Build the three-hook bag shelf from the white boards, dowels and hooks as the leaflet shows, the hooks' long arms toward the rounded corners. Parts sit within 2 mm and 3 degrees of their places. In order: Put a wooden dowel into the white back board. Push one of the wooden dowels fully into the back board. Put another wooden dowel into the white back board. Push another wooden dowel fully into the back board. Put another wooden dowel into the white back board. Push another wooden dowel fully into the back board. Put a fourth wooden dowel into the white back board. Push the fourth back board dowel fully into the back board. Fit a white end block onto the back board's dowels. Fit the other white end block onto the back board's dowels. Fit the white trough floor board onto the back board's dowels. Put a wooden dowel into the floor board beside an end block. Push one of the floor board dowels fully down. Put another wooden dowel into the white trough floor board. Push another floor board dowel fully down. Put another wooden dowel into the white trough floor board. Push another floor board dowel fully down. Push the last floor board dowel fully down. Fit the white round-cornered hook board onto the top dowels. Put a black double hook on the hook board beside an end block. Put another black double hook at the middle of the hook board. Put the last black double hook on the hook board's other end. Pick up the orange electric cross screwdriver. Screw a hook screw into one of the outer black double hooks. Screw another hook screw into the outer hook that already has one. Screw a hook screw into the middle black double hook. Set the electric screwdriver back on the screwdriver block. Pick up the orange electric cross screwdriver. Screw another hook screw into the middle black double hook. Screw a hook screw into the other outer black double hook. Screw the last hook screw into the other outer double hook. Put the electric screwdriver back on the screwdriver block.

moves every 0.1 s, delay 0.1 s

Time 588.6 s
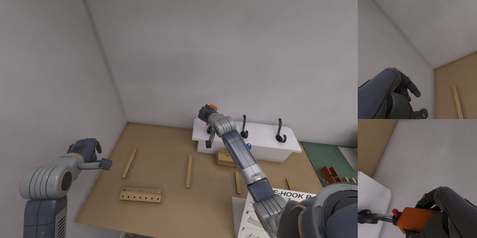C546 R544642387543564564419496559036t514520624i520571625m504571625r487569622l472566609e574630272 L430625317494597525520526406013t515473624i515433626m506457574r490459566l478461560e433636223

hold
hold
R501500500
hold
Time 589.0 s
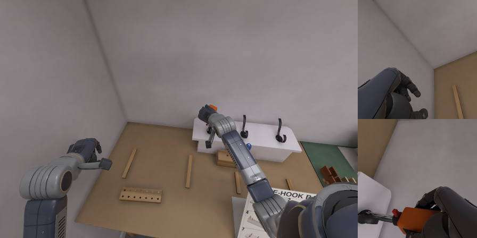C546 R543643386543564564419496559036t514520624i520571625m504571625r487569622l472566609e574630272 L430625317494597525520526406013t515473624i515433626m506457574r490459566l478461560e433636223

R501499499
R500498498
R500494498
R500490497
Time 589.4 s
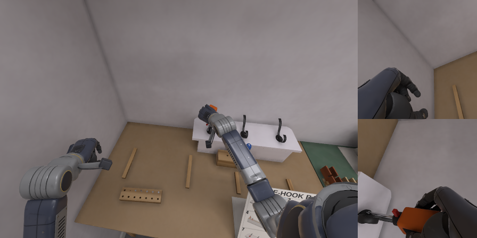C546 R543642386543564563419496559036t514520624i520571625m504571625r487569622l472566609e574630272 L430625317494597525520526405013t515473624i515433626m506457574r490459566l478461560e433636223

R500486497
R499487496
R499491496
R499495498
